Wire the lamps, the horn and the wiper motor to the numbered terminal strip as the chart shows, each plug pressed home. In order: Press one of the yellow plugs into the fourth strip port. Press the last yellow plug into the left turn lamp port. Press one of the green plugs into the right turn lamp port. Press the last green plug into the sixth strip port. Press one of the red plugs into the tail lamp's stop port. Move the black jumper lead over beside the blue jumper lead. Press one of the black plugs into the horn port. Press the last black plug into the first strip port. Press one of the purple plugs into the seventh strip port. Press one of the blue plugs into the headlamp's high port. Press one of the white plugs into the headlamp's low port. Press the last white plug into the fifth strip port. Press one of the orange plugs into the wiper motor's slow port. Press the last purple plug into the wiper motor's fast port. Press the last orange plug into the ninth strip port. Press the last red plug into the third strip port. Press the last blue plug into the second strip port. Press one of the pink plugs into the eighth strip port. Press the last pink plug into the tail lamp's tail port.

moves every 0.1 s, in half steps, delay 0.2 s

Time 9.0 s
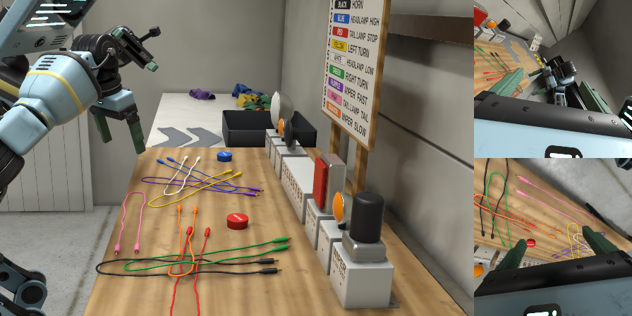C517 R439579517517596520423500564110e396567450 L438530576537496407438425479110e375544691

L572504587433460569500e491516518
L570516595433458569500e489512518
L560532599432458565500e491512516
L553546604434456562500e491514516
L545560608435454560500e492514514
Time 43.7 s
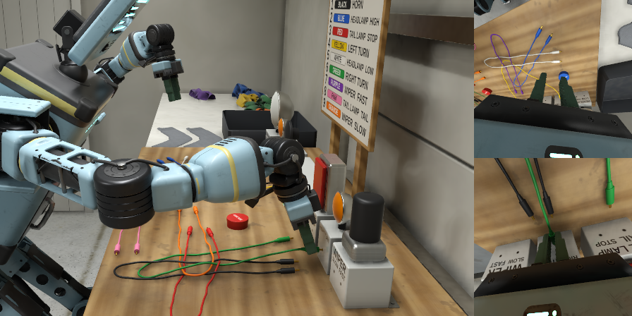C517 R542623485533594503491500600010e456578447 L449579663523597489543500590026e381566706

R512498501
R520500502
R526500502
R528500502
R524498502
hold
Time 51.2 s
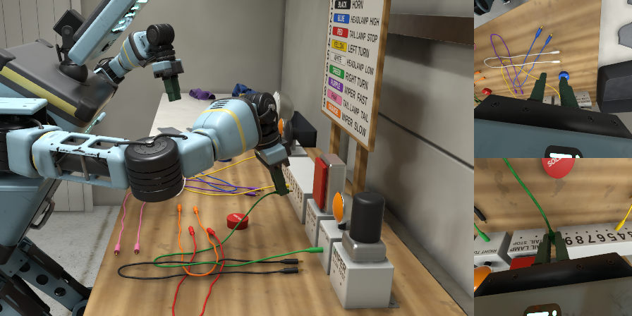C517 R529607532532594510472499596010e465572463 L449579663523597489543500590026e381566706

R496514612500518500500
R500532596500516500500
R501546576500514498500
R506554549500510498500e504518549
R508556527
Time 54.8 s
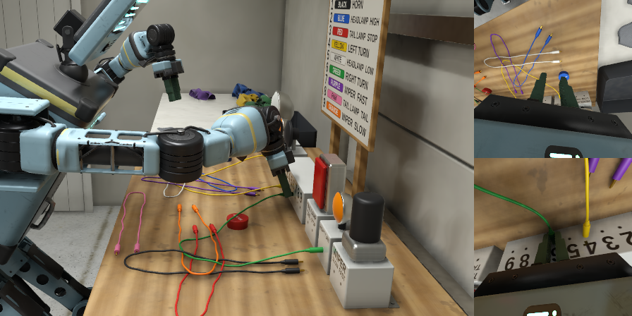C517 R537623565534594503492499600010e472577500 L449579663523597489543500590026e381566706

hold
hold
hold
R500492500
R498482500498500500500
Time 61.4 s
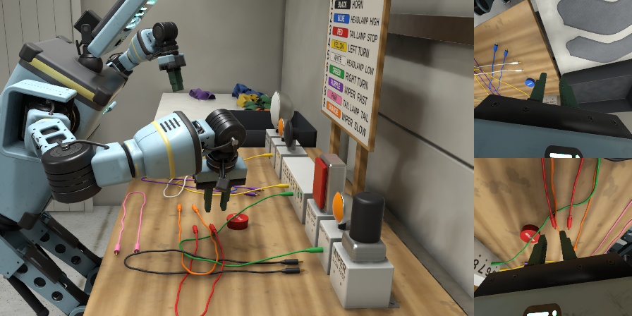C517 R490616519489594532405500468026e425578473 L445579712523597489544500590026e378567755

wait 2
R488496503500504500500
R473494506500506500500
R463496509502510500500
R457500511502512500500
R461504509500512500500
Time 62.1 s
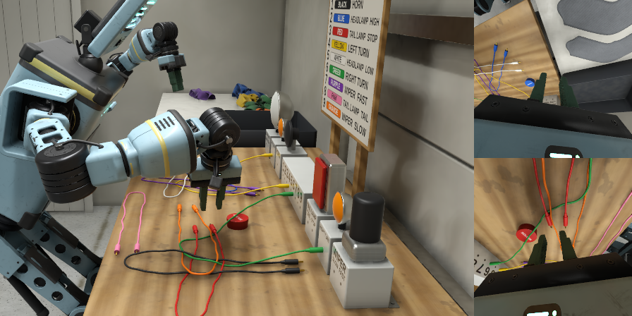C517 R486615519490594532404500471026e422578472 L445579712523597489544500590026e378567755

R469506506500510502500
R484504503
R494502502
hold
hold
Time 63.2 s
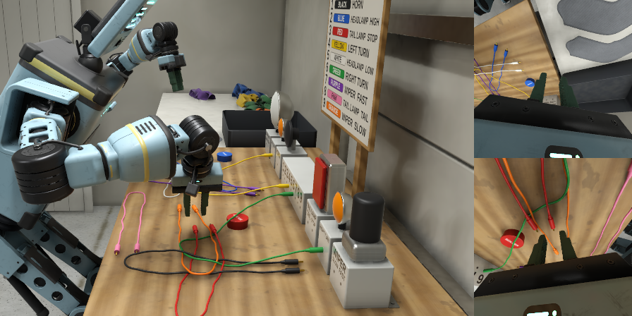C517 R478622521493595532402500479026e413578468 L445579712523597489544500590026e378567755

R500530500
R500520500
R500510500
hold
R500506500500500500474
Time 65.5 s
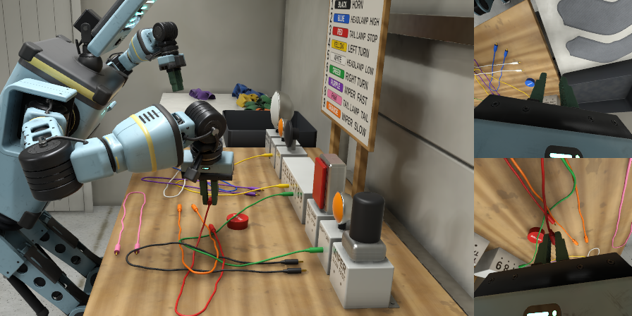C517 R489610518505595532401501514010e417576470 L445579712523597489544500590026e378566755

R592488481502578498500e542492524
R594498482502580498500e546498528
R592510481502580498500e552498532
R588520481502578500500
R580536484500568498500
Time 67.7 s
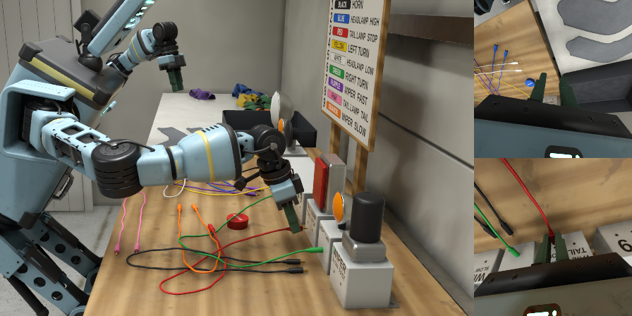C517 R537623508534594504490500600010e443581488 L445579712523597489544500590026e378567755

R512502501
R512502501
R514500503
R518500501
R522500502
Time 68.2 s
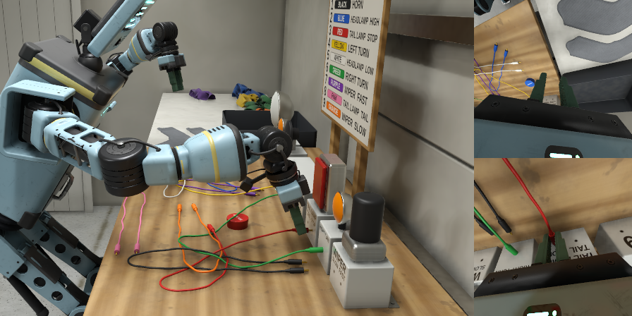C517 R540623508534594504490500600010e446581490 L445579712523597489544500590026e378567755

R526500502
R530500502
R524500502
hold
hold
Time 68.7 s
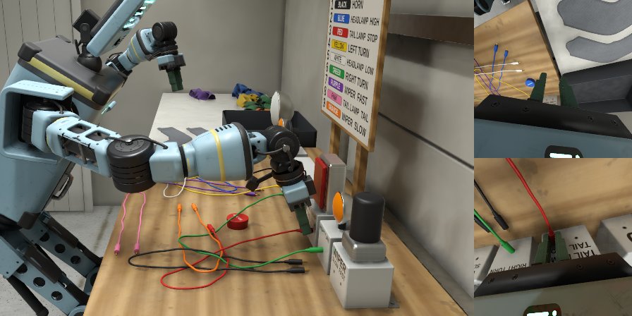C517 R542624508531595504490500599010e450580495 L445579712523597489544500590026e378567755

R524500502
R528500502
hold
hold
hold
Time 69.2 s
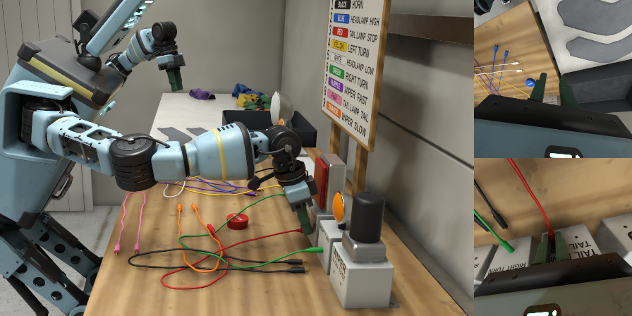C517 R543624509531595503490500600011e451580496 L444579712523597489544500590026e378567755

R510500501e489496487
R498500500
R496500500
hold
hold
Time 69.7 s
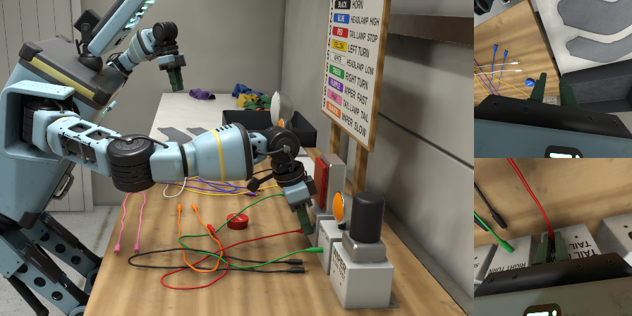C517 R543624509534594503490500600010e449580494 L445579712523597489543500590026e378566755

hold
E497500
E481501
E451503
E420505
E399507
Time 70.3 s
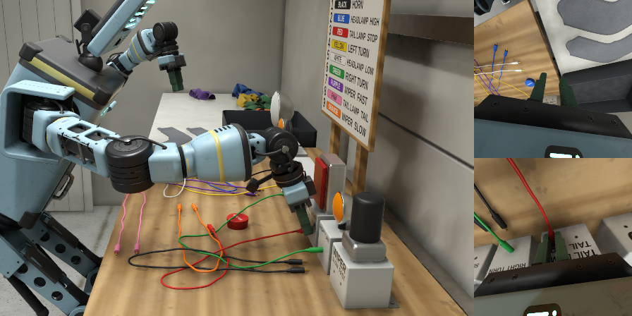C517 R543624509535594504490500600010e448580493 L445579712523597489544500590026e378566755

E399507
E420505
E452503
hold
hold
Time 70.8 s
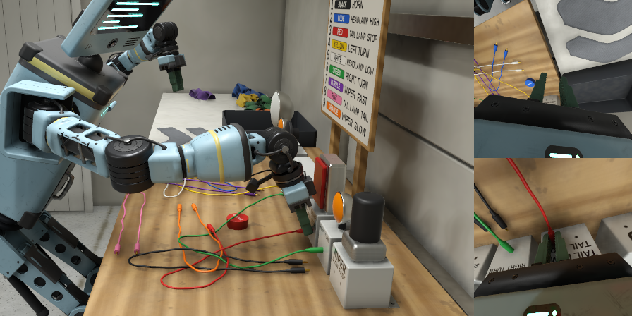C517 R543624509535594504490500600010e448580493 L445579712523597489544500590026e378566755

hold
hold
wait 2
R496500500500500500510
R496500500500500500509
hold
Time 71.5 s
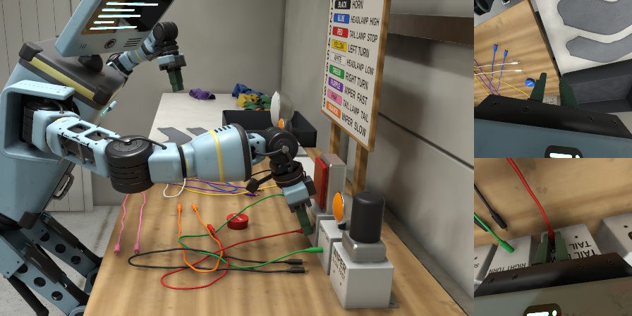C517 R543624509535594504490500600010e448580493 L445579712523597489544500590026e378566755

hold
R502496499
R500488500
R496476500
R489460497500496500500
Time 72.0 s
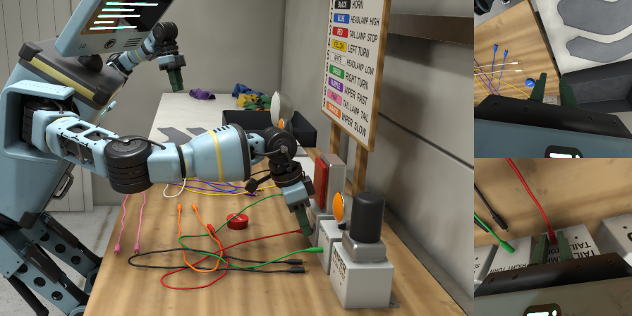C517 R543624508535594504490500600019e448580493 L445579712523597489544500590026e378566755

R476442492500488500507
R459428490500480500500
R438422485498472501500
R419428479498464501500
R403440474501458502500e429482442
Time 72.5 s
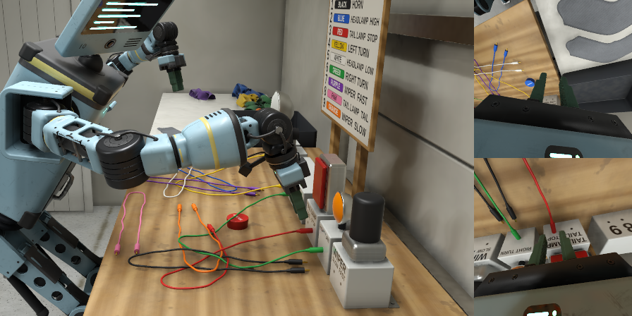C517 R538611507534594506482500598026e444576488 L445579712523597489544500590026e378566755

R390458471501452502500e417488440
R383476470500446500500e409494441
R378492469500444500500e403498447
R375498468501444502500
R372500467499442503500
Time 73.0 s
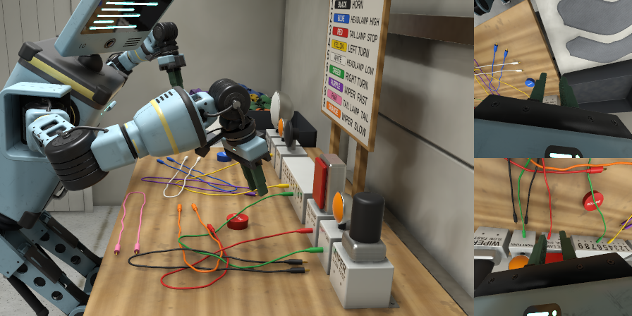C517 R511597500529594519445500583026e425572473 L445579712523597489544500590026e378567755

R372504467498442501500
R377512467500444500500
R380522468501446502500
R385538470499448503500
R393552472498452501500
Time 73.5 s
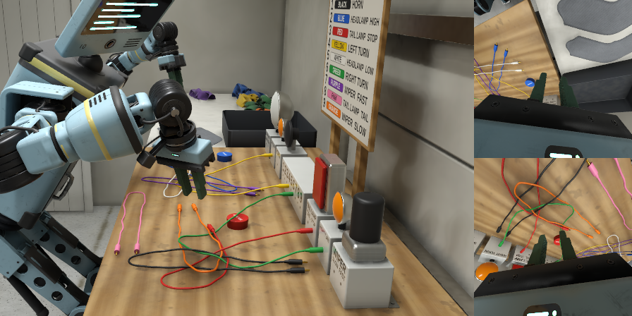C517 R478597491516594530410501545026e396571464 L445579712523597489544500590026e378567755

R412558478501460502500e425496503
R432552481501470502500
R455538487500478500500
R471524492498486501500
R487510498
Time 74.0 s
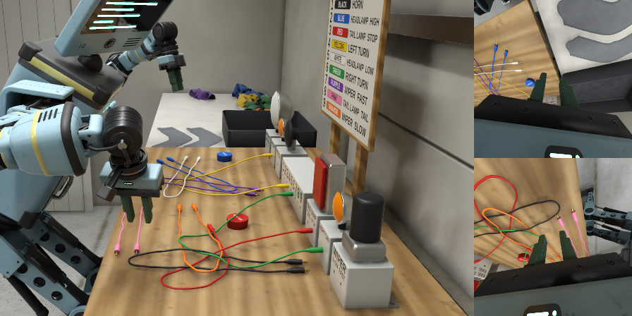C517 R452609484502594534400500506026e374568464 L445579712523597489544500590026e378566755

hold
hold
R500514500500500500493
R498530501500498500500
R496546502500494500500
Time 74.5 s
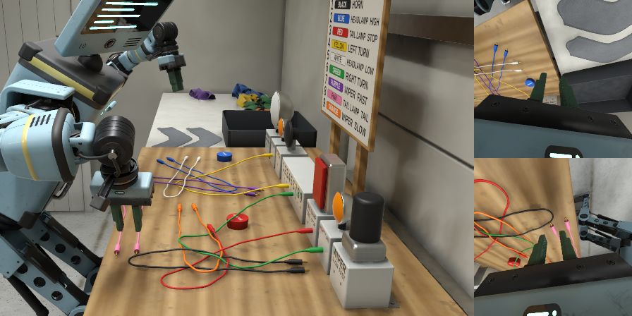C517 R448613484500594534400500500026e371568464 L445579712523597489544500590026e378566755

R495556503500494500500
R495554503500496500500
R496546502
R500536500500498500500
R500530500
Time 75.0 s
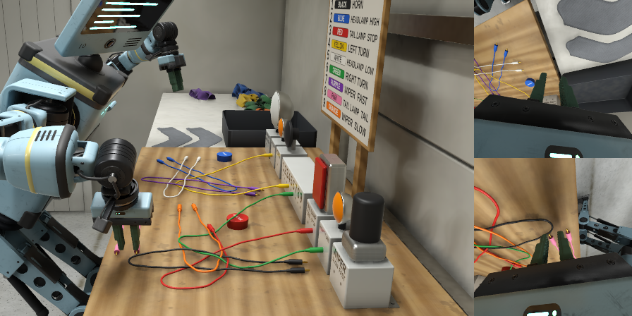C517 R447625484498594534400499496019e370567464 L445579712523597489544500590026e378566755

R499522498
R500516500
hold
hold
R499510498500500500481
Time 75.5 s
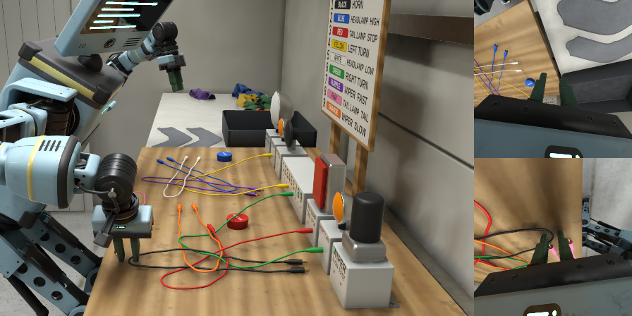C517 R447630484498594534400500495019e371567464 L445579712523597489544500590026e378566755

R499504498
R502502499
hold
hold
hold
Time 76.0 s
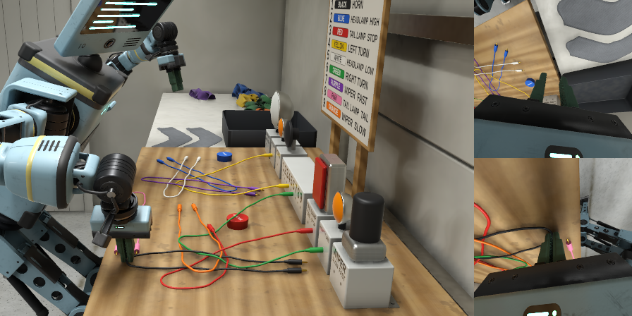C517 R446630484497594534400499495003e371567464 L445579712523597489544500590026e378566755

R503502501
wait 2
R503498501
R503492501501500497500
R501482502
R498474505502502499500e494506501
R497464508504504500500
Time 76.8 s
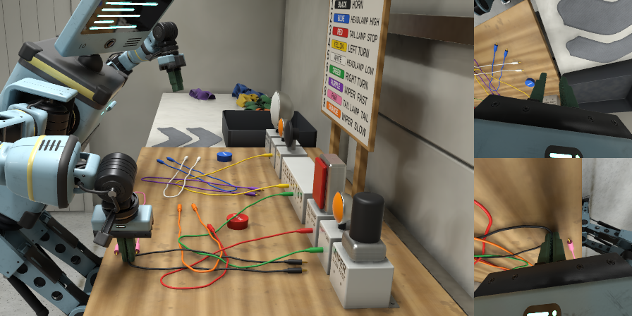C517 R447630484498594534400500495003e371567464 L445579712523597489544500590026e378566755

R497454511505506502500
R497446515507508501500
R497438520509510500500
R495434521509510500500
R497432524512512501500
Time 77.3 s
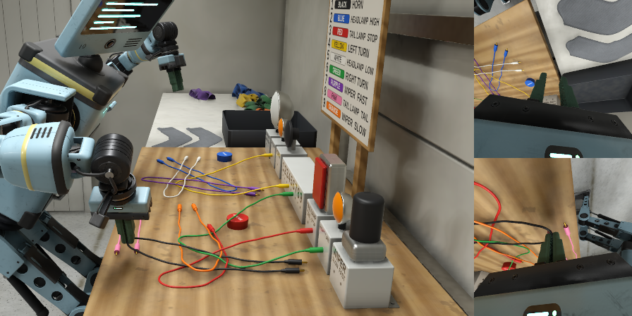C517 R446619487500593538400500500003e368567465 L445579712523597489544500590026e378567755

R500430527513512500500e500504500
R506428529515512499500e504508498
R511426530515512499500e510504497
R516426535515512499500e516502496
R519426537517512498500e527506495
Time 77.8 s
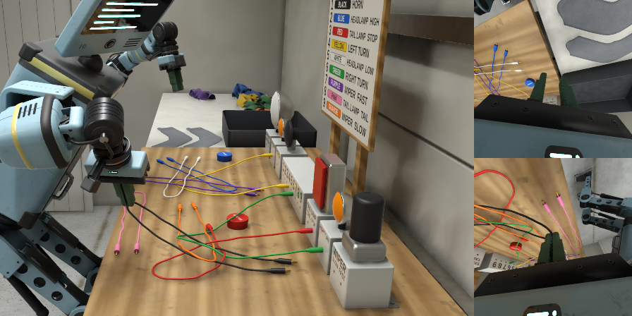C517 R446600493506588547401501511003e367568465 L445579712523597489544500590026e378566755

R524422537519512497500
R527422538518512495500
R527422540518512495500
R528422542520512494500
R528424542518512495500
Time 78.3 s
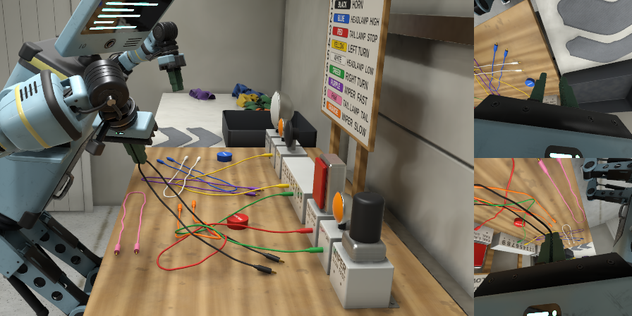C517 R452580503514580558403500523003e374568464 L445579712523597489544500590026e378566755

R531426542516510496500
R534428548513508495500
R537432553512504496500
R538434557510502497500
R540438560507500496500
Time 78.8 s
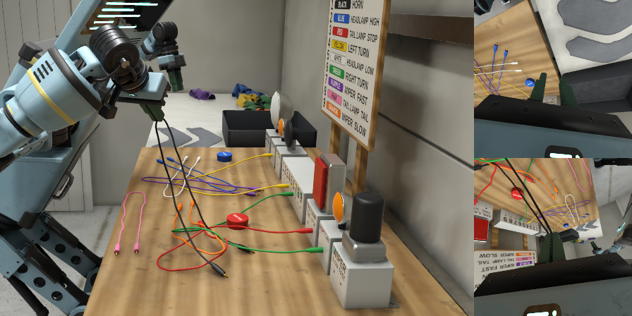C517 R461559515523570567405500533003e388568463 L445579712523597489544500590026e378566755

R542440564505500497500
R543440566504498498500e599478534
R544440567502496499500e590468539
R545442569502496499500e587462547
R545444569
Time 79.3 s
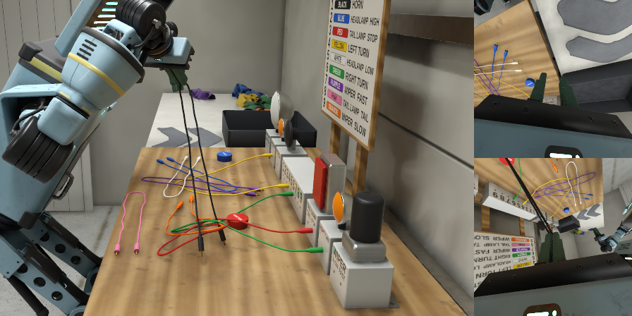C517 R472542531525566571406500533003e414565469 L445579712523597489544500590026e378566755

R539448563502498499500
R535452554504498498500
R530460545504498498500
R524468537
R517478527
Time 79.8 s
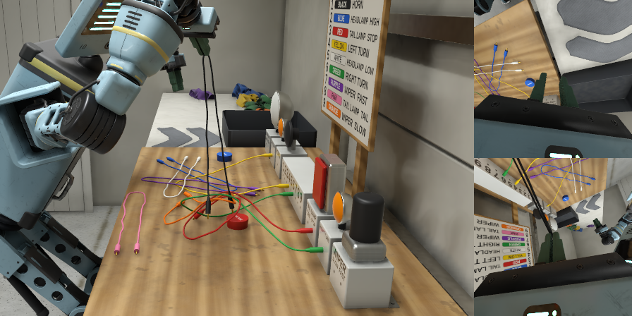C517 R483528549523565573405500530002e435555482 L445579712523597489544500590026e378567755

R511486517
R505492506
R501498502500498500500
R500500500
hold
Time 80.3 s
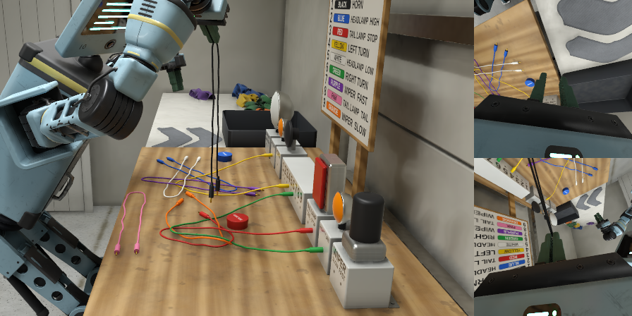C517 R487522555523564573405500530002e440551488 L445579712523597489544500590026e378567755

hold
hold
hold
hold
hold
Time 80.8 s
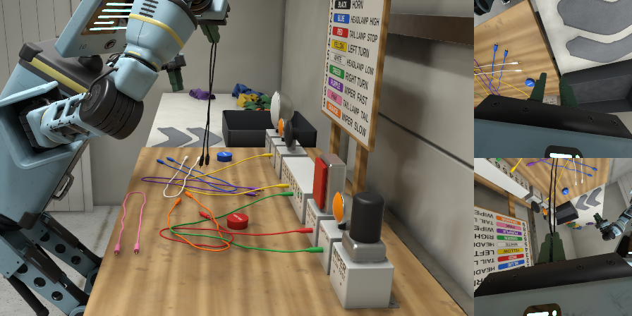C517 R487522555522564573404500529002e440551489 L445579712523597489544500590026e378567755

hold
hold
hold
hold
hold
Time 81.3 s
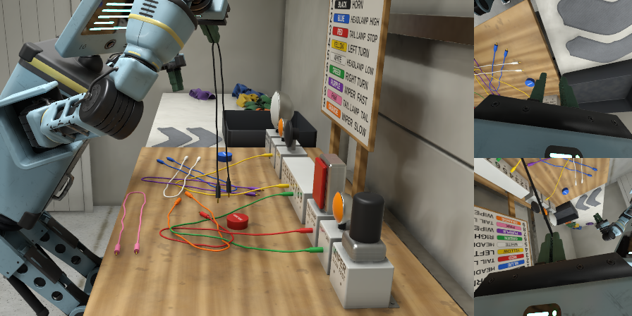C517 R487522555522564573404500529002e440551489 L445579712523597489544500590026e378567755

hold
hold
hold
hold
hold
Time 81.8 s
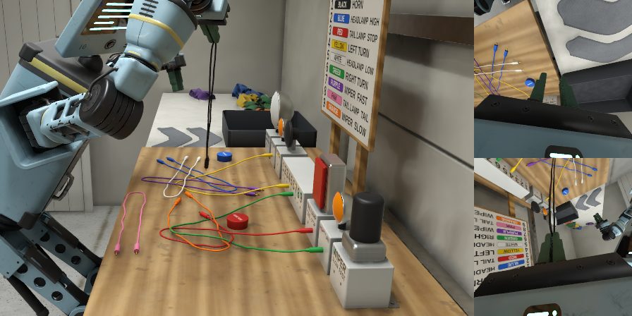C517 R487522555522564573404500529002e440551489 L445579712523597489544500590026e378567755

hold
hold
hold
hold
hold
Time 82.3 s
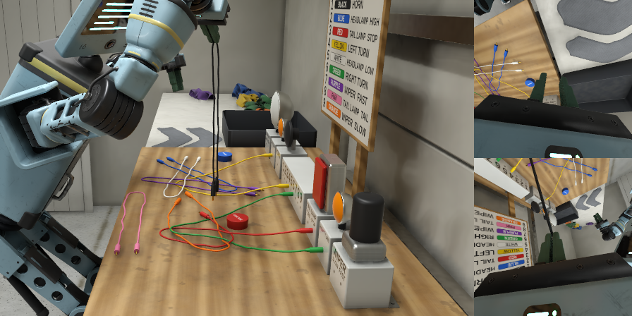C517 R487522555522564573404500529002e440551489 L445579712523597489544500590026e378567755

hold
hold
hold
hold
hold
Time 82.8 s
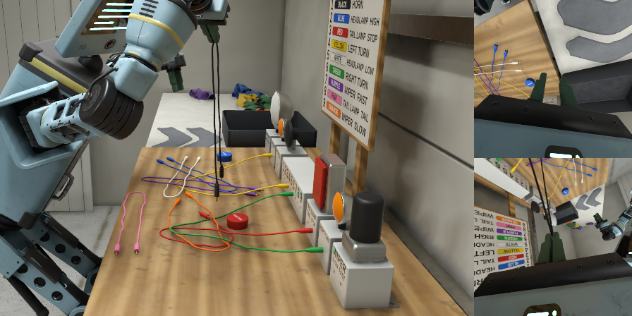C517 R487522555522564573404500529002e440551489 L445579712523597489544500590026e378567755

hold
hold
hold
hold
hold
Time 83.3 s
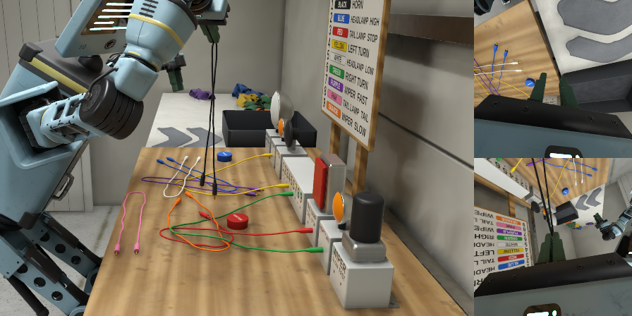C517 R487522555522564573404500529002e440551489 L445579712523597489544500590026e378567755

hold
hold
hold
hold
hold
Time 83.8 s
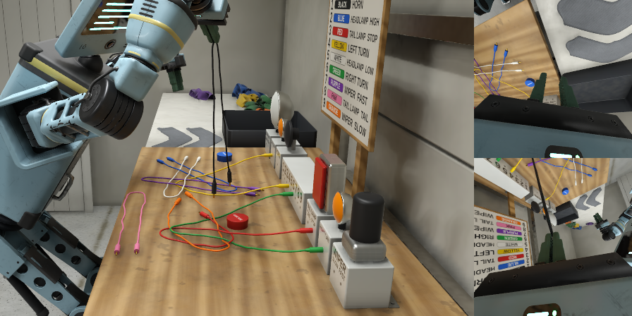C517 R487522555522564573404500529002e440551489 L445579712523597489544500590026e378567755

hold
hold
hold
hold
hold
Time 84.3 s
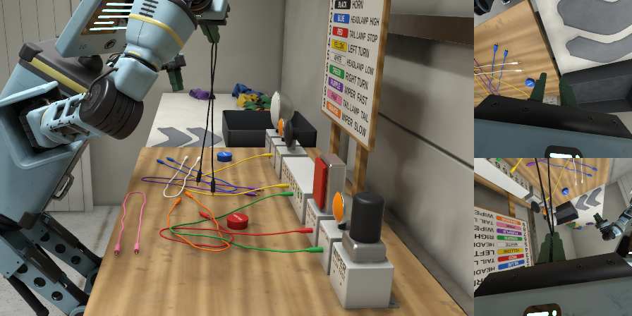C517 R487522555522564573404500529002e440551489 L445579712523597489544500590026e378567755

hold
hold
hold
hold
hold
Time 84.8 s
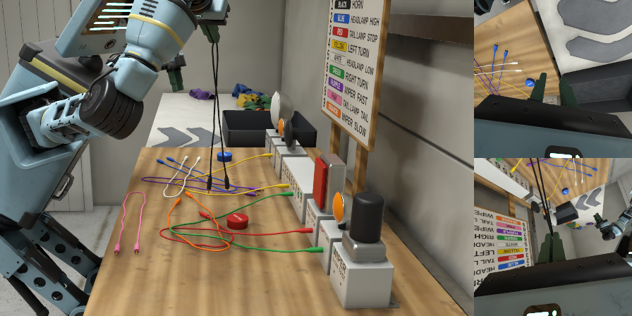C517 R487522555522564573404500529002e440551489 L445579712523597489544500590026e378567755

hold
R503500505
R505500513
R509502522
R512502528
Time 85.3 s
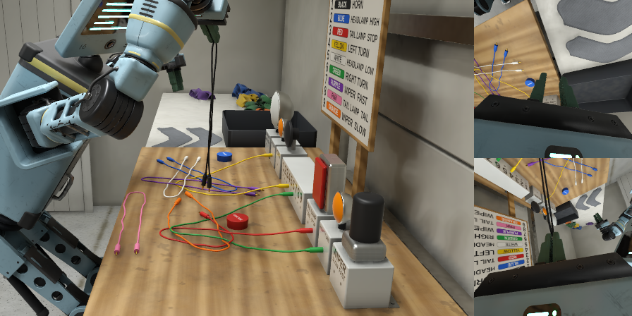C517 R487522555522564573404500529002e441551489 L445579712523597489544500590026e378567755

R515502537
R519504544498500501500
R522504552
R524502560e521484532
R529502568498502501500
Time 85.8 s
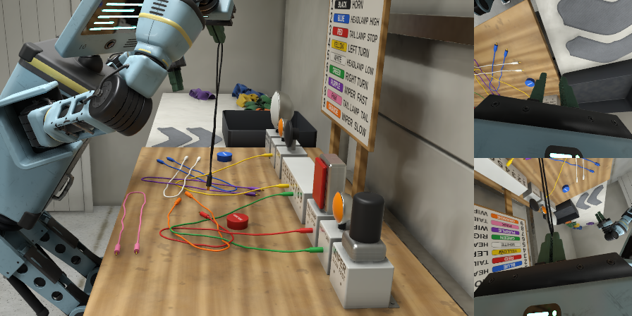C517 R491523564522565573404500529002e445550494 L445579712523597489544500590026e378567755

R531504576
R535506585498500501500
R538506591498500501500
R537506593
R536508592497502499500e523480569
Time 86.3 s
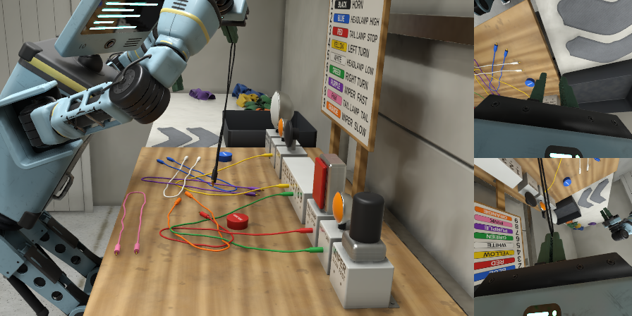C517 R499524583521566572404500529002e452546506 L445579712523597489544500590026e378566755

R533514584e516480561
R529518577498500501500e515490560
R522522568498500501500
R513526561496500500500
R503532553
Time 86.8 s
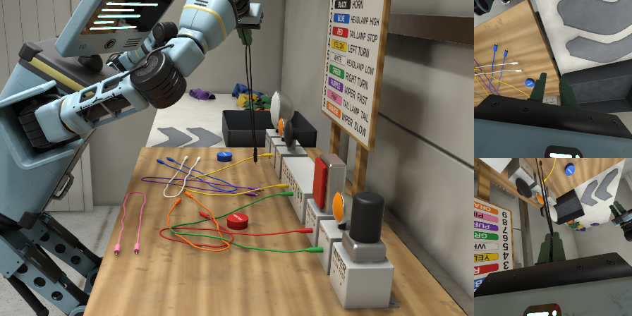C517 R508527607521568570404500529002e458541525 L445579712523597489544500590026e378567755

R494534546498500501500
R485538537496500502500
R475542531496498502500
R463550524495496503500
R455556517494496501500e503520480
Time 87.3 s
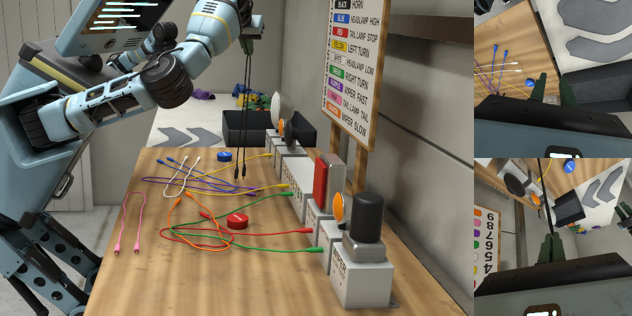C517 R508536621520571568404500529002e461544533 L445579712523597489544500590026e378566755

R446558510494496501500
R439562504495494503500
R434566503493492504500
R429570503492490502500
R426570505492490502500
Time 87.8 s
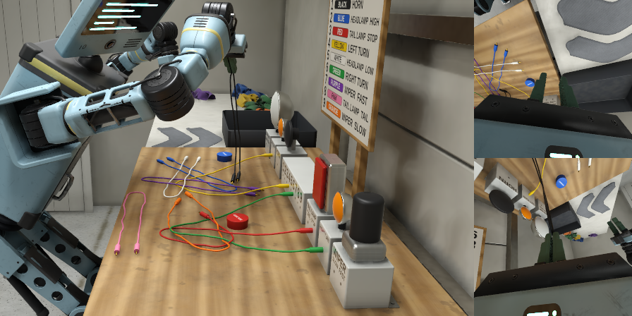C517 R495551625517574565403500525002e462550527 L445579712523597489544500590026e378567755

R424572506490490503500e500520482
R425576503488488504500e501518488
R428576504488486504500e503524494
R430580505488486502500e505526497
R432582504489486501500e506522503
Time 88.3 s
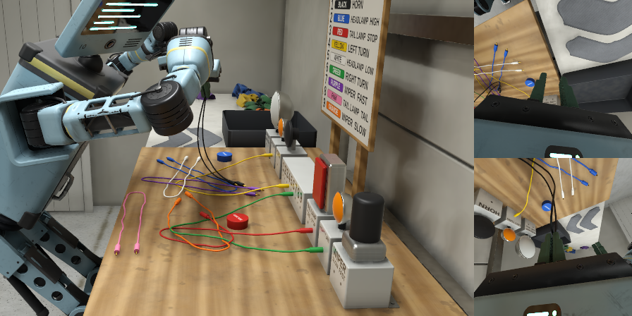C517 R475571626510580560401500516002e463557522 L445579712523597489544500590026e378567755

R435582505489486501500
R438582503488488502500
R441582504487488500500
R445580503487488500500
R452578503489488501500
